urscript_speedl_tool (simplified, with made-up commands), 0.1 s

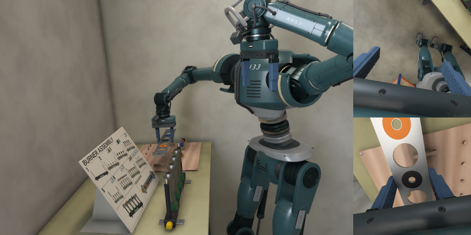R -94 476 1498, -1 100 1, -99 -1 12, 56. L 221 140 894, 0 100 -1, -39 0 92, 110. Base. Camera 615, -2 24 97, 100 8 0

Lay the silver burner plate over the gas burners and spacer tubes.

right: speedl(in_tool([0.195, -0.051, -0.106, 0.00, 0.00, 0.00]), a=5)
right: rq_move(149)
left: speedl(in_tool([0.000, 0.000, 0.000, 0.00, 0.00, 0.00]), a=5)
left: rq_move(0)
set_base([0.000, 0.000, 0.00])
